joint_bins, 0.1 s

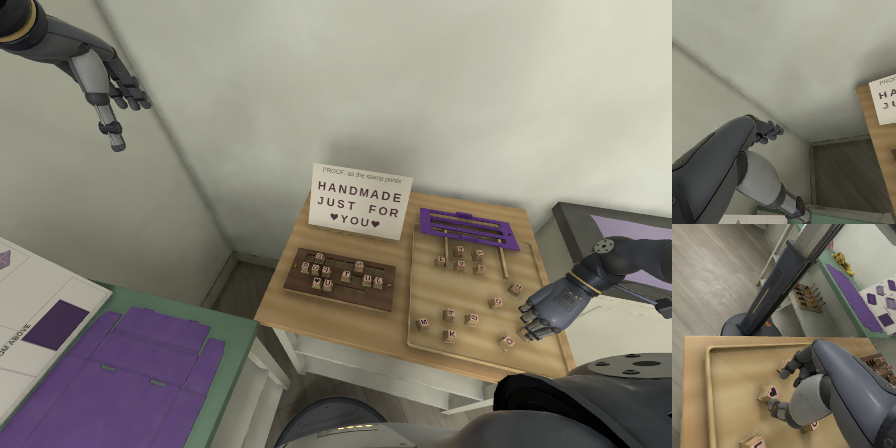R joints 18 97 -67 93 132 -66 -140, 221 -504 58, 0 0 -100, -39 92 0, 17, tips 15 24 125, 15 70 126, 6 43 74, -10 40 66, -21 39 60. L joints 99 46 -62 106 73 -101 53, 537 203 474, 0 0 -100, -100 0 0, 96, tips 15 12 123, 21 -106 124, 4 -106 125, -13 -107 122, -28 -104 102. Torso joints 818. Base. Camera 125 -16 665, 63 -13 -77, -21 -98 0

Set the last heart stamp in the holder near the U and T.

128 127 128 127 128 128 128 45 128 128 128 128 128 128 128 128 128 128 128 128 128 128 128 128 128 128 128 128 128 128 255 128 128 128 128 128 128 128 128 128 128 128 128 128 128 128 128 128 128 128
